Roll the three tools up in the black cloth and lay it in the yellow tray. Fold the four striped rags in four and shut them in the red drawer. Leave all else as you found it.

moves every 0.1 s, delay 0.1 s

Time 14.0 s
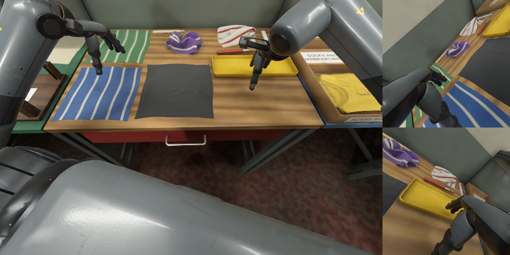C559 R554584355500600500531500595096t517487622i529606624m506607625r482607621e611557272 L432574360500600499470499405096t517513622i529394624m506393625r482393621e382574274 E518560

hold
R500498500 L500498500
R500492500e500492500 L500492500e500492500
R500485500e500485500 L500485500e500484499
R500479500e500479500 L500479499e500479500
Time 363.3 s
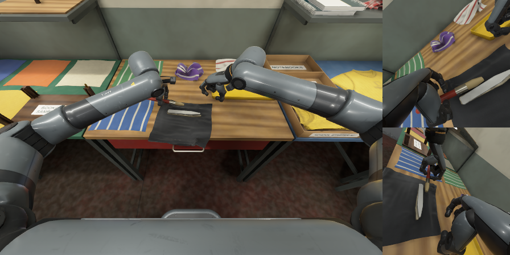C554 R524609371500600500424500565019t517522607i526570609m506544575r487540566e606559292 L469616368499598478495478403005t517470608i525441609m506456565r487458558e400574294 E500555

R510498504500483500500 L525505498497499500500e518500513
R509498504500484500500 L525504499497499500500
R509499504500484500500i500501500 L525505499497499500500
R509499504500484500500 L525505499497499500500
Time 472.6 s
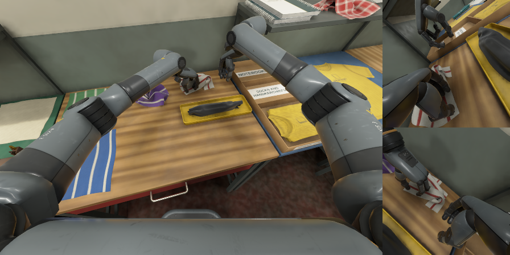C554 R541606401503596472467527590027t517525624i525569624m506569624r487540566e580560310 L498626403504600503417505444029t516476623i526431624m506430624r487460567e435571311 E500555

L500503500498500502500
Lt501498500i500501500m500502500
L500503500t501496500m500501500r500500499
Lt501488498i500504500m500505499r500500497
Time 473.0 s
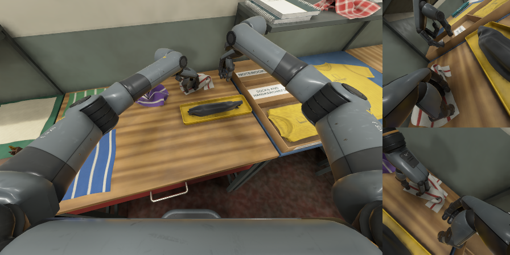C554 R541606401503596472467528590027t517525624i525569624m506569624r487540566e580560310 L498626403501600501417502444028t517476623i526431624m506431624r487460567e436570312 E500555

L500503500t502481495i499508498m500508497
L500503500500500499500t502482495i499508498m500508497r500500497
L500501500501500499500i499507498m500506498r500500497
L499500499501500499500m500504500r500500497
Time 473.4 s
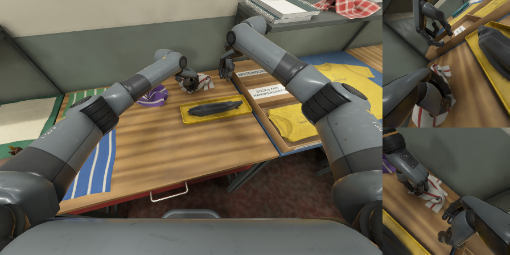C554 R541606401503596472467528590027t517525624i525569624m506569624r487540566e580560309 L498627403502600501417503444001t519457619i525439622m506439621r487460563e437571311 E500555

L499500499501500499500t500497499i500504500m500503500r500500497
L500500500501500499500t500496499m500503500r500500497
Lt500498500
Lt500500501i500502500m500501501r500499498
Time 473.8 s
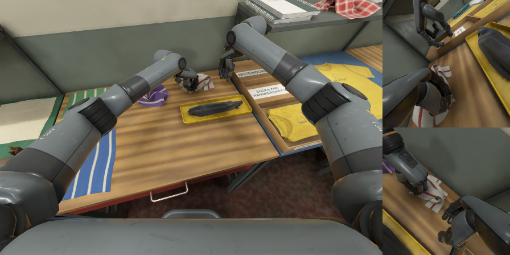C554 R541606401503596472467528590027t517525624i525569624m506569624r487540566e580560310 L498626403504600503417505444000t518456619i525441623m506443622r487460559e435572311 E500555

Lt499503502i500501500m500499501r500499498
Lt499504502m500498501
Lt499505502i500499501m500498501r500498499
Lt499505502r500499501
Lm500499501r500500502
Lr500501503
Lt500503501r500501503
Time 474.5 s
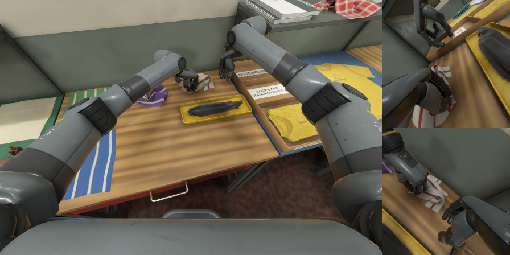C554 R541606401503596472467528590027t517525624i525569624m506569624r487540566e580560310 L498626403504600503417505444003t517461622i525441624m506441624r487458559e435572311 E500555

Lr500500503
Lt500504501i500499500r500501504
Lt500503501r500501506
Lt500499500i500501500m500501500r500501503
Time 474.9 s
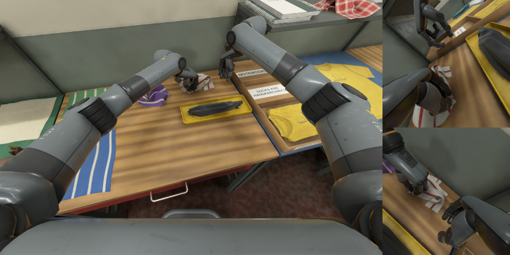C554 R541606401503596472467528590027t517525624i525569624m506569624r487540566e580560310 L498626403504600503417505444004t517461622i525441624m506441624r487460563e435571311 E500555

Lt500494498i500504499m500503499r500499498
Lt501492497i500505498m500504498r500500497
Lt502488496i499507498m500506498r500500497
Lt502488496m500505498r500500497
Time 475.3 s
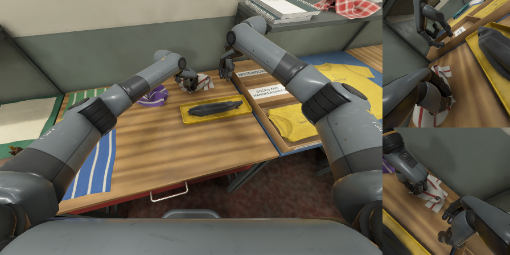C554 R541606401503596472467528590027t517525624i525569624m506569624r487540566e580560310 L498626403504600503417505444000t517458621i524443623m506443623r487460563e435572311 E500555

Lm500505498
Lt502488495i499507498m500506498r500500497
Lt502487495r500499497
Li499508497
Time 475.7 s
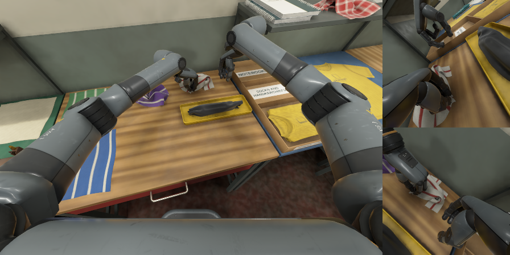C554 R541606401503596472467528590027t517525624i525569624m506569624r487540566e580560310 L498626403504600503417505444000t517457622i524443624m506445623r487459559e435572311 E500555

Lm500506497r500499498
Lr500499499
Lr500499499
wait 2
L499498500e497496501
L498493499
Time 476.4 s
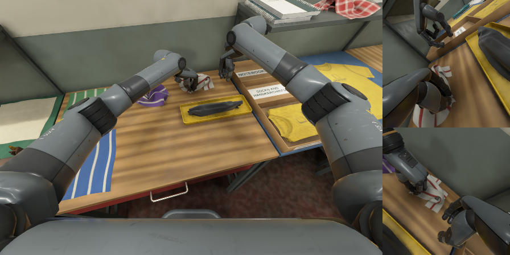C554 R541606401503596472467528590027t517525624i525569624m506569624r487540566e580560310 L498626403504600503417505444000t517457622i524443624m506445623r486457557e435572311 E500555

L495487498
L492485496500501500500i499509497
L488485494499503501500
L485487492499505501500
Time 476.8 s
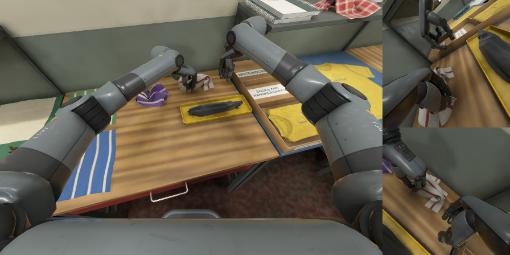C554 R541606401503596472467528590027t517525624i525569624m506569624r487540566e580560309 L496622402504600503417505445000t517457622i524443624m506447622r486457557e431570311 E500555

L483490492499506501500t502486494
L483494492498506502500
L487497494498505502500
L491499495499504501500
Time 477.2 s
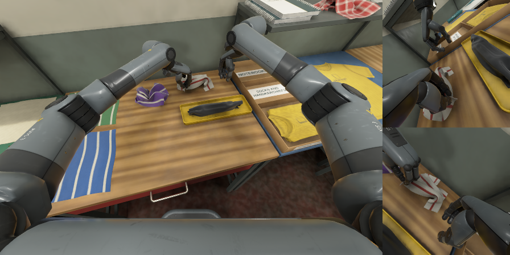C554 R541606401503596472467528590027t517525624i525569624m506569624r487540566e580560310 L489617398501600501413502452000t517457622i524443624m506447622r486457557e425568310 E500555

hold
hold
L500500500
hold
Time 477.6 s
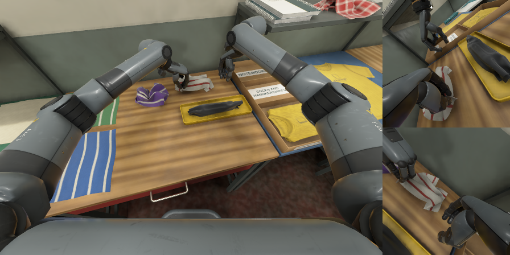C554 R541606401503596472467528590027t517525624i525569624m506569624r487540566e580560310 L487617397501600500411501455000t517457622i524443624m506447622r486457557e423568310 E500555

hold
L497498498500501501500
L494496496500502501500
L490493495500503500500
L487491493500504500500
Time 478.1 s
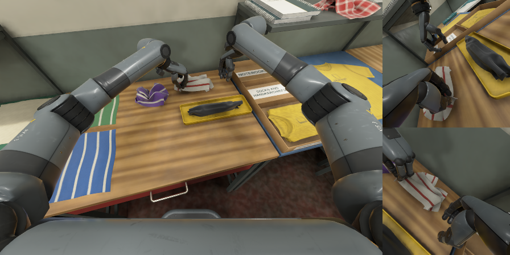C554 R541606401503596472467528590027t517525624i525569624m506569624r487540566e580560310 L485616396500600500410500457000t518457622i524443624m506447622r486457557e422568309 E500555

L486490492500505500500
L486490492500505500500
L489492494499504500500
L493495496
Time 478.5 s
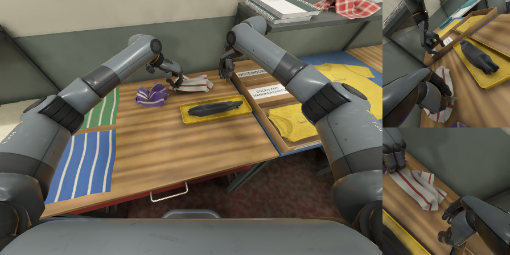C554 R541606401503596472467528590027t517525624i525569624m506569624r487540566e580560310 L479612393500600500407500463000t518457622i524443624m506447622r486457557e416567307 E500555

L497498498500501500500
hold
hold
hold
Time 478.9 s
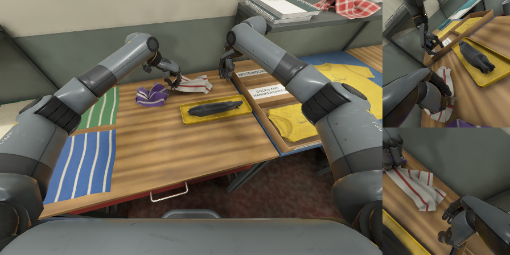C554 R541606401503596472467528590027t517525624i525569624m506569624r487540566e580560310 L478611392500600500407500464000t518457622i524443624m506447622r486457557e415567307 E500555

hold
R499500499502499500500
R497500499505497500500
R495500498508494501500
R494500497510492501500
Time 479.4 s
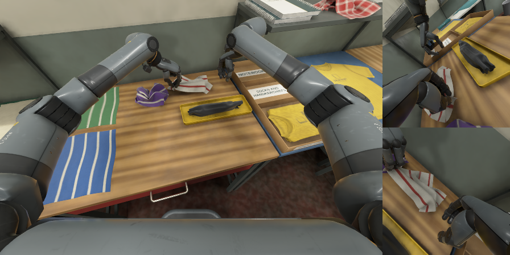C554 R540606401504597477464523590028t517525624i525569624m506569624r487540566e582561309 L478611392500600500407500464000t518457622i524443624m506447622r486457557e415567307 E500555

R494500498511491501500
R493501497512490501500
R492502497512490501500
R492502497511490501500
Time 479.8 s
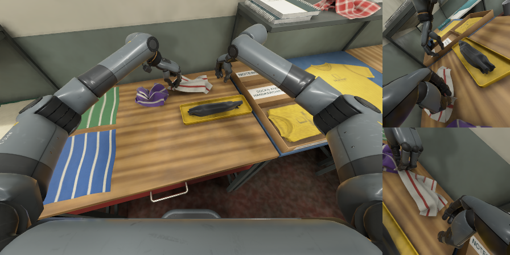C554 R537606401505600495451507587028t517525624i525569624m506569624r487540566e589564304 L478611392500600500407500464000t518457622i524443624m506447622r486457557e415567307 E500555

R492502498511489502500
R492503498511488503500e511505491
R492504498510488503500
R491504498509488502500
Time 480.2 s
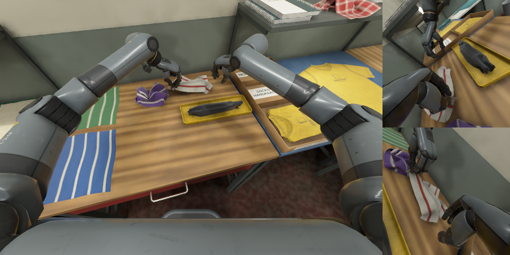C554 R533608401501599512437491577028t517525624i525569624m506569624r487540566e593568300 L478611392500600500407500464000t518457622i524443624m506447622r486457557e415567307 E500555

R491504498508487502500
R490504498507486502500
R491505498506486502500
R491505499505486501500
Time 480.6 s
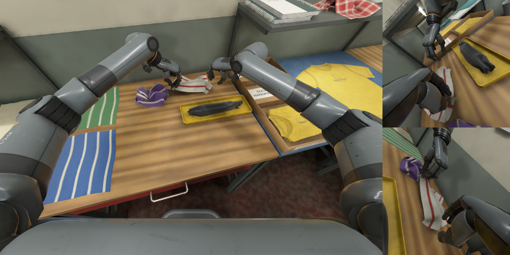C554 R529610400495597523423481561028t517525624i525569624m506569624r487540566e595570298 L478611392500600500407500464000t518457622i524443624m506447622r486457557e415567307 E500555

R490504499504485500500
R490505499503485499500i500501500
R490506500502484499500
R490506500502484498500
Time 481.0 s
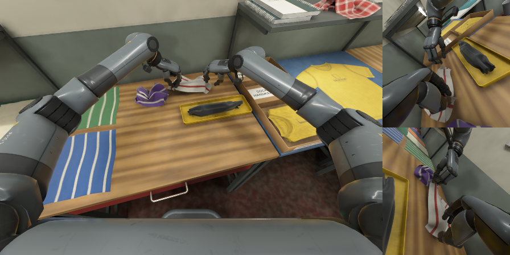C554 R525612400489596527411479541028t517525624i526569624m506569624r487540566e593571300 L478611392500600500407500464000t518457622i524443624m506447622r486457557e415567307 E500555

R490505500502485498500
R491506500501485497500t500499500m500501500
R492507500501485497500
R491506500501485497500
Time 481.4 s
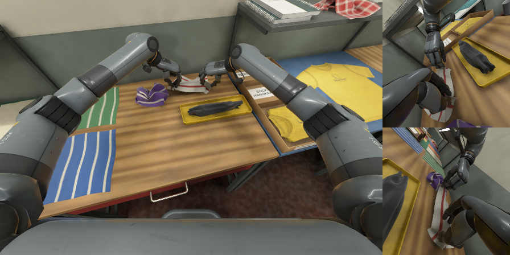C554 R520615400486596526403481518029t517524624i526570624m506570624r487540566e586571304 L478611392500600500407500464000t518457622i524443624m506447622r486457557e415567307 E500555

R491506499501485496500
R492505499501487495500
R494505500501490496500
R496503500501493497500
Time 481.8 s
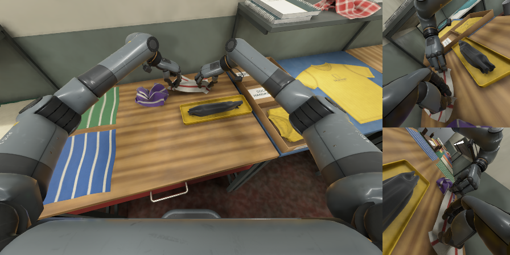C554 R517617400486596525401487497029t517524624i526570624m506570625r487540566e577569308 L478611392500600500407500464000t518457622i524443624m506447622r486457557e415567307 E500555

R498501500
hold
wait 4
R501500500
hold
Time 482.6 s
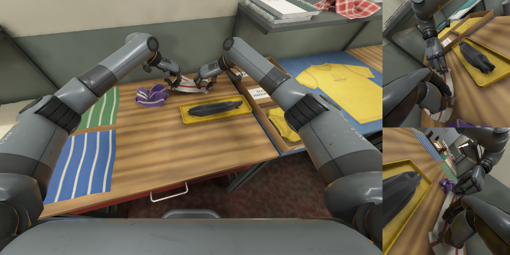C554 R516618400487596525401488493029t517524624i526570624m506570625r487540566e574568310 L478611392500600500407500464000t518457622i524443624m506447622r486457557e415567307 E500555

R501500500
hold
hold
R500504501500500499500
R499509502500500498500
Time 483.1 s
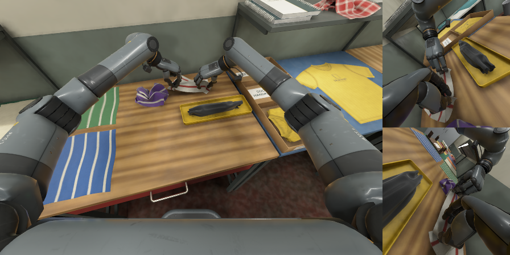C554 R516618400487596525401488493029t517524624i526570624m506570625r487540566e574568310 L478611392500600500407500464000t518457622i524443624m506447622r486457557e415567307 E500555

R498511501500500498500
R499511501
R500509501500501499500
R500508500
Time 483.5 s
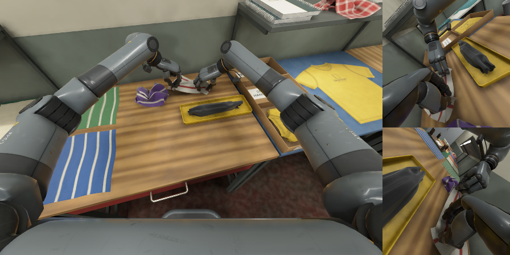C554 R516622401489596525401491493029t517524624i526570624m506570625r487540566e571569310 L478611392500600500407500464000t518457622i524443624m506447622r486457557e415567307 E500555

R500507499500500500500
R500506500
hold
L500500500
